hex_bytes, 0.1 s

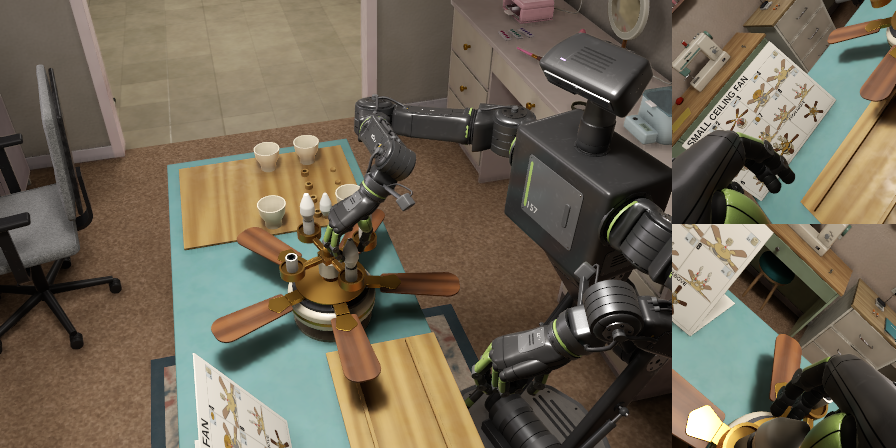R -5 947 1077, 0 100 0, -95 0 -31, 31, tips 8 22 123, 24 69 125, 4 68 125, -10 43 56, -22 41 51. L 235 852 652, 0 100 1, 98 0 -18, 48, tips 15 -15 124, 24 -78 125, 6 -79 126, -9 -40 66, -22 -39 60. Base. Camera 1220, -2 63 78, 100 4 0

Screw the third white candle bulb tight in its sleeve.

7D57F57477E781A7E37848168038078008008008098118008007FC8238067F28148008008008008008007E6800800800800800800800800800800800800800800800800800800
